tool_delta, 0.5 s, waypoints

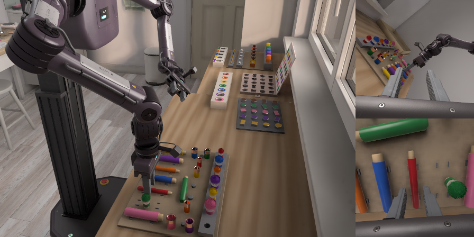R -88 659 747, 0 100 0, -22 0 -97, 28. L 1 544 1139, 4 -7 -100, -67 -74 3, 40. Base. Camera 692, 0 50 87, 100 0 0

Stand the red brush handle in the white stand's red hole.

R500500510500500500500 L500500499 B500500500
